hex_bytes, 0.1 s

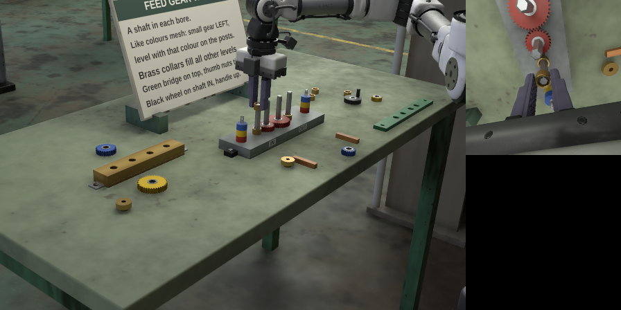R 77 490 1377, 0 100 -1, 77 0 -63, 20. Base. Camera 1411, 2 41 91, 100 -4 0

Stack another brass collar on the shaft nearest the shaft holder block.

8007FE87F800800800DE2800800800
